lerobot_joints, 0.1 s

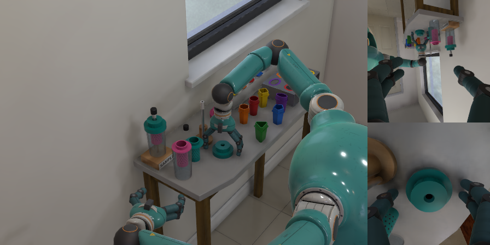R joints 122 82 -83 125 100 -83 -113, 439 -207 822, 0 0 -100, -100 -4 0, 106, tips 0 -62 146, 12 61 147, -12 61 147. L joints 24 115 6 90 4 77 -7, 474 290 1036, 6 -94 -33, 99 2 12, 86, tips 0 52 146, 12 -51 147, -12 -51 147. Torso joints 318. Base. Camera 73 1164 1972, 28 -76 -59, -95 -32 -5
{"right_j1.pos": 121.5, "right_j2.pos": 81.7, "right_j3.pos": -82.8, "right_j4.pos": 124.6, "right_j5.pos": 100.2, "right_j6.pos": -82.6, "right_j7.pos": -112.8, "right_grip.pos": 84, "right_thumb_x.pos": 0.0, "right_thumb_y.pos": -62.0, "right_thumb_z.pos": 145.5, "right_index_x.pos": 11.5, "right_index_y.pos": 61.0, "right_index_z.pos": 146.9, "right_middle_x.pos": -11.5, "right_middle_y.pos": 60.7, "right_middle_z.pos": 146.9, "left_j1.pos": 23.5, "left_j2.pos": 115.0, "left_j3.pos": 5.8, "left_j4.pos": 90.1, "left_j5.pos": 3.6, "left_j6.pos": 76.5, "left_j7.pos": -6.6, "left_grip.pos": 69, "left_thumb_x.pos": 0.0, "left_thumb_y.pos": 52.4, "left_thumb_z.pos": 145.5, "left_index_x.pos": 11.5, "left_index_y.pos": -51.1, "left_index_z.pos": 146.8, "left_middle_x.pos": -11.5, "left_middle_y.pos": -51.1, "left_middle_z.pos": 146.8, "t1.pos": 318.3, "forward.pos": 0.0, "left.pos": 0.0, "turn_left.pos": 0.0}

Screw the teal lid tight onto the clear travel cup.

{"right_j1.pos": 121.5, "right_j2.pos": 81.7, "right_j3.pos": -82.8, "right_j4.pos": 124.6, "right_j5.pos": 100.2, "right_j6.pos": -82.6, "right_j7.pos": -112.8, "right_grip.pos": 84, "right_thumb_x.pos": 0.0, "right_thumb_y.pos": -61.4, "right_thumb_z.pos": 145.5, "right_index_x.pos": 11.5, "right_index_y.pos": 61.4, "right_index_z.pos": 146.8, "right_middle_x.pos": -11.5, "right_middle_y.pos": 60.5, "right_middle_z.pos": 146.8, "left_j1.pos": 24.6, "left_j2.pos": 109.6, "left_j3.pos": 6.5, "left_j4.pos": 89.6, "left_j5.pos": -0.3, "left_j6.pos": 76.9, "left_j7.pos": -4.0, "left_grip.pos": 69, "left_thumb_x.pos": 0.0, "left_thumb_y.pos": 53.0, "left_thumb_z.pos": 145.7, "left_index_x.pos": 11.5, "left_index_y.pos": -51.0, "left_index_z.pos": 146.8, "left_middle_x.pos": -11.5, "left_middle_y.pos": -51.0, "left_middle_z.pos": 146.8, "t1.pos": 318.5, "forward.pos": -0.1, "left.pos": -0.2, "turn_left.pos": 0.0}
